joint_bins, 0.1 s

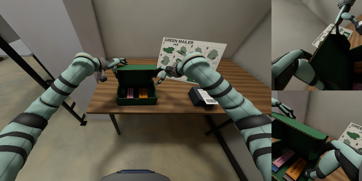R joints 62 49 -27 108 84 -89 84, 585 -112 951, -1 46 -89, 100 8 3, 50, tips 13 8 104, 17 70 105, 3 71 105. L joints 63 43 -26 100 76 -62 23, 636 78 974, 35 -34 -88, -63 61 -48, 81, tips 11 8 104, 17 -86 105, 3 -85 105. Torso joints 166. Base. Head 0 34. Camera 201 0 1279, 68 0 -74, 0 -100 0

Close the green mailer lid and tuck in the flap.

124 129 128 133 126 129 130 156 128 128 128 129 128 128 128 128 128 120 129 131 131 137 139 109 249 129 127 128 128 128 128 128 128 128 128 128 128 128 128 128
